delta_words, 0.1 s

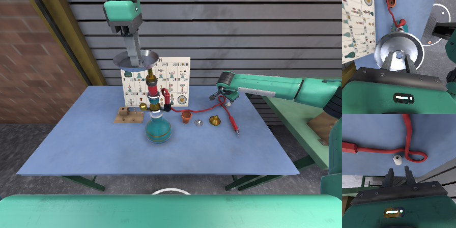R 372 481 552, 50 82 28, -48 -1 88, 32. L -101 140 345, 0 100 0, -1 0 -100, 35. Base. Head 0 48. Camera 543, 0 75 67, 100 0 0

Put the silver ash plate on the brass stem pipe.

R right 0 L right 26 down 5 away 1 tipaway 0 close 10 B500500500
